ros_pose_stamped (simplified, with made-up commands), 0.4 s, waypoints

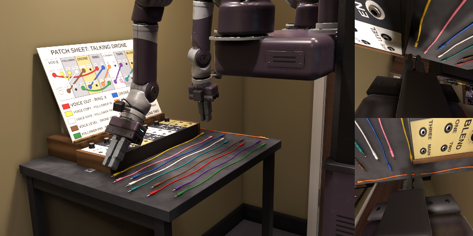R 435 -256 60, 2 -19 -98, 100 6 1, 9. L 413 241 43, 4 62 -78, -100 -4 -8, 10. Base. Camera -342 953 409, 58 -78 -24, -80 -59 -3
right_pose: {position: {x: 0.4352, y: -0.2560, z: 0.0598}, orientation: {x: 0.683, y: 0.725, z: -0.061, w: 0.070}}
right_gripper: {position: 0.0090}
left_pose: {position: {x: 0.4129, y: 0.2410, z: 0.0426}, orientation: {x: -0.691, y: 0.644, z: 0.210, w: 0.254}}
left_gripper: {position: 0.0098}
base: {forward: 0.0000, left: 0.0000, turn_left: 0.000}

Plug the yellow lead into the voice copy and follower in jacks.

right_pose: {position: {x: 0.4358, y: -0.2566, z: 0.0243}, orientation: {x: 0.684, y: 0.725, z: -0.057, w: 0.065}}
right_gripper: {position: 0.0095}
left_pose: {position: {x: 0.4162, y: 0.2411, z: 0.0220}, orientation: {x: -0.691, y: 0.645, z: 0.207, w: 0.254}}
left_gripper: {position: 0.0099}
base: {forward: 0.0001, left: 0.0000, turn_left: 0.000}
